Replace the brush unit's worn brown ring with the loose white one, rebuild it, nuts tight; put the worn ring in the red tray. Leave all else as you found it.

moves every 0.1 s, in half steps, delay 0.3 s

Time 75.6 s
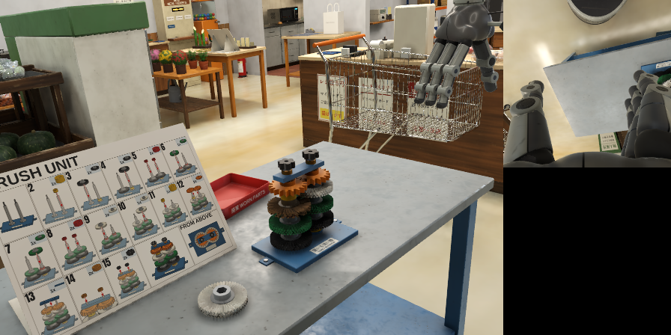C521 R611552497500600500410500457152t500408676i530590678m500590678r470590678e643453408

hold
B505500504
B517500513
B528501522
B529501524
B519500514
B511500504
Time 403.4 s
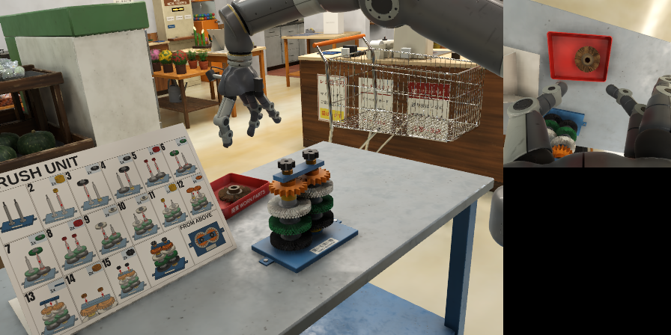C521 R486575529490599508561500579071t500452676i530622659m500546678r470624657e560497452

hold
hold
hold
hold
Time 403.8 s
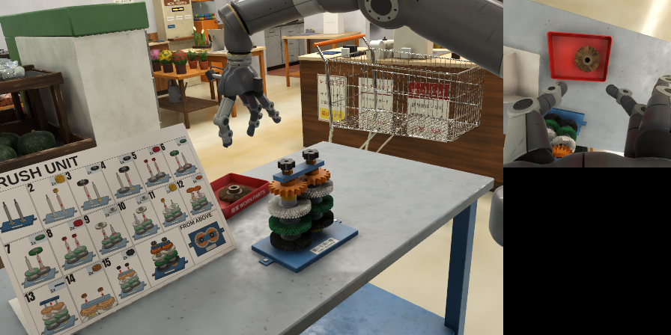C521 R486575529491599508561500579071t500452676i530622659m500546678r470624657e560498452

hold
hold
hold
hold
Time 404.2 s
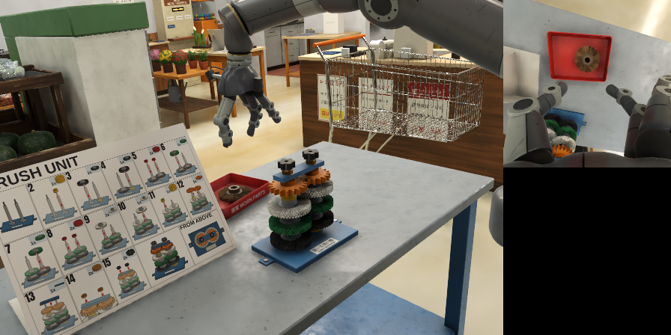C521 R486575529491599508561500579071t500452676i530622659m500546678r470624657e560498452

hold
hold
hold
hold
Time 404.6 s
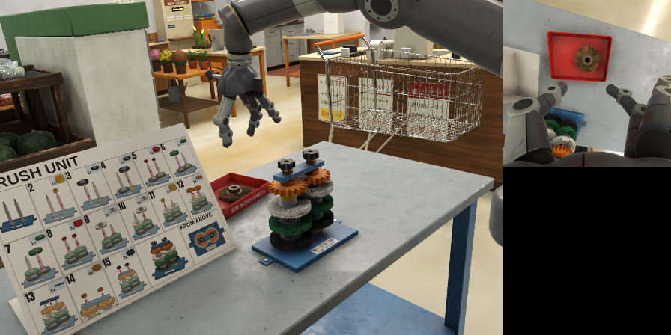C521 R486575529491599508561500579071t500452676i530622659m500546678r470624657e560498452

done
